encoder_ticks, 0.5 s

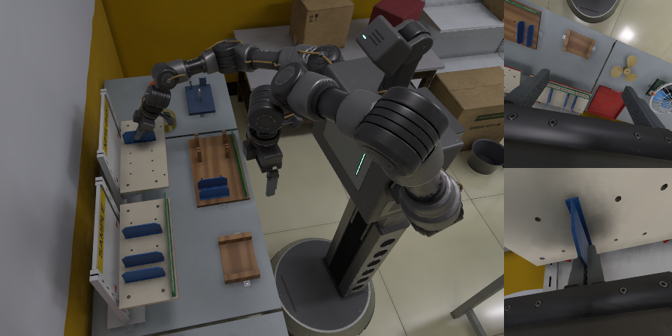R joints 60 53 -63 66 -53 -22 95, 670 -529 199, 51 -7 -86, 14 99 0, 2. L joints 148 5 -113 113 -49 47 -157, 386 31 552, 0 0 -100, 0 100 0, 110. Torso joints 888. Base. Camera 612 548 1287, -22 -57 -79, -94 33 3
2736,2652,1335,2795,1442,1795,3124,2,3736,2108,760,3330,1495,2581,264,110,888,0,0,2048

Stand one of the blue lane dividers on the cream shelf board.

2727,2648,1333,2785,1456,1799,3116,0,3735,2107,759,3329,1495,2582,263,110,888,0,0,2048
